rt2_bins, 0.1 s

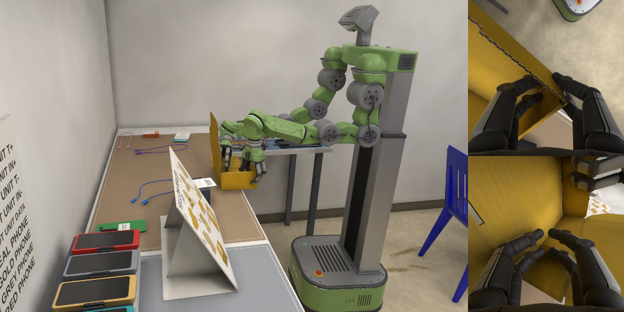R 647 76 833, 14 87 -47, 7 46 88, 6, tips 18 -11 147, 18 11 147, -18 11 147, -18 -10 147. L 532 231 839, 0 -1 -100, -74 68 -1, 3, tips 19 15 145, 18 -4 139, -18 -12 144, -18 13 145. Base. Camera 745 1593 1464, -9 -93 -35, -100 9 3

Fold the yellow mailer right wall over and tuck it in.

0 125 125 137 128 128 128 242 128 128 128 128 128 128 128 128 128 128 128 128 128 128 128 128 128 128 255 128 128 128 128 128 127 128 128 127 128 128 128 128 128 128
